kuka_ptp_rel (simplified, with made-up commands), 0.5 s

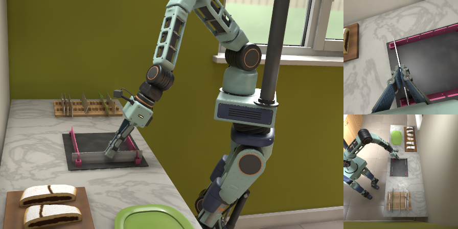R joints -42 44 25 108 90 -30 -72, 382 484 43, 45 25 -86, 49 -87 0, 3. Torso joints 404. Camera -32 1671 567, 18 -94 -30, -97 -21 8

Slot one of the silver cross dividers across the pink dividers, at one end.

PTP_REL {A1 0.38, A2 -0.89, A3 0.42, A4 0.25, A5 1.10, A6 -0.06, A7 -1.10}
GRIP(17.2)
